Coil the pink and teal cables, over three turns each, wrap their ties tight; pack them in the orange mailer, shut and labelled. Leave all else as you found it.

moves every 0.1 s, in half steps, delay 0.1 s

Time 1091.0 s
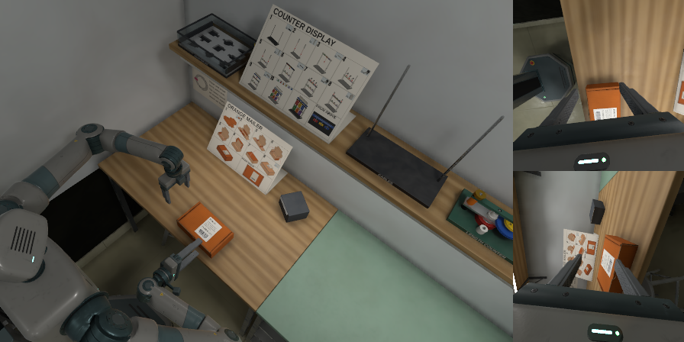C555 R477836385560527575483596479080e507821289 L448823440500600501563499578100e369767462

hold
hold
L500498497
hold
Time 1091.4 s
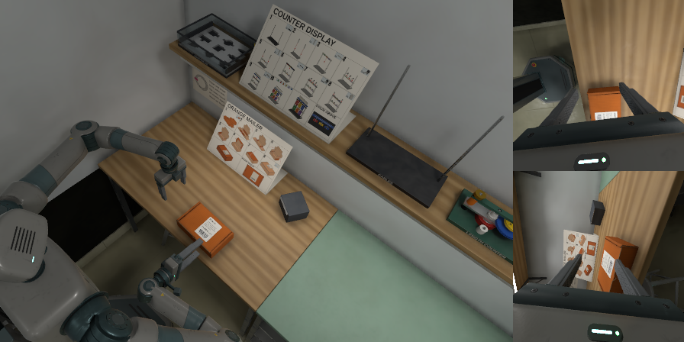C555 R478836385561527575483596479080e508820288 L445822442500600501563500578100e364766464

hold
hold
hold
hold
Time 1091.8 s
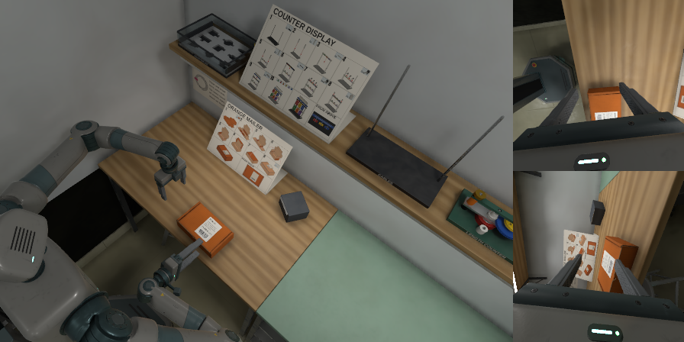C555 R478836385561527575483596479080e508820288 L445822442500600501563500578100e364766464

hold
hold
hold
hold
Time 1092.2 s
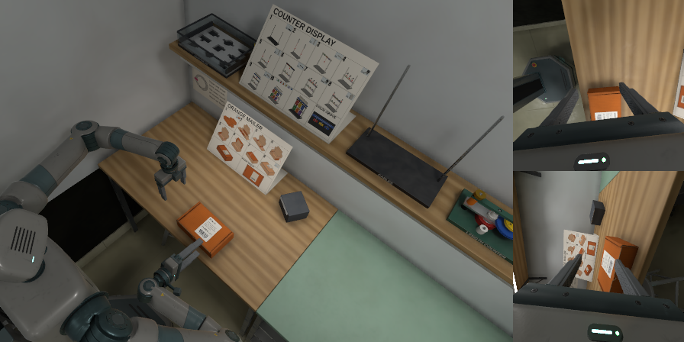C555 R478836385561527575483596479080e508820288 L445822442500600501563500578100e364766464

hold
hold
hold
hold
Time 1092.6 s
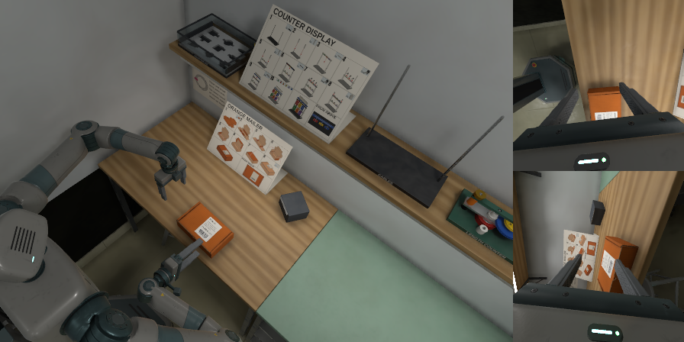C555 R478836385561527575483596479080e508820288 L445822442500600501563500578100e364766464

done
